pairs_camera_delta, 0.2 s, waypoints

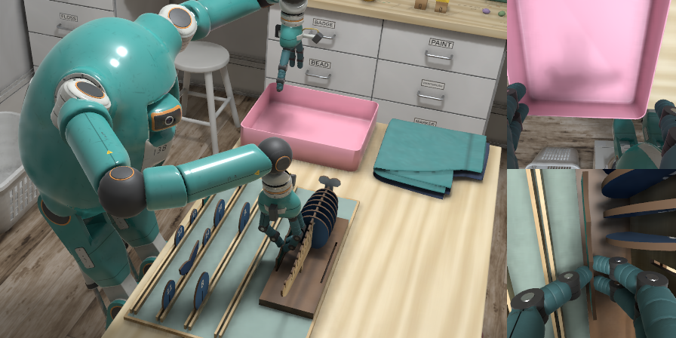R 65 157 1538, 11 78 61, 94 13 -32, 0, tips 0 -8 144, 12 7 146, -12 7 146. L 94 -255 1921, -3 82 57, -34 52 -78, 126, tips 0 75 145, 12 -74 147, -12 -74 147. Base. Camera 1062, 4 -82 -57

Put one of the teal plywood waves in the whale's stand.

R: position x=+0 y=+2 z=+2 rotation rx=+0.1 ry=+0.1 rz=-0.2 thumb thumb_x=+0 thumb_y=+20 thumb_z=-12 index index_x=+0 index_y=-17 index_z=-8 middle middle_x=+0 middle_y=-17 middle_z=-8 | L: position x=+0 y=+0 z=+0 | base forward=+0 left=+0 turn_left=+0.0
